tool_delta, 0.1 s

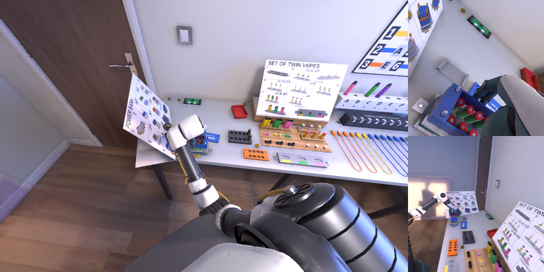R -34 569 472, 2 100 -1, 11 1 99, 53, tips 16 11 125, 24 80 125, 6 80 125, -10 43 56, -22 42 51. Base. Head -32 47. Camera 646, 1 75 66, 100 -2 0

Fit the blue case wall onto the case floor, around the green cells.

R500500506500500500485t500514499i500494499m500493498r500499500l501500500 B500500500 E500500
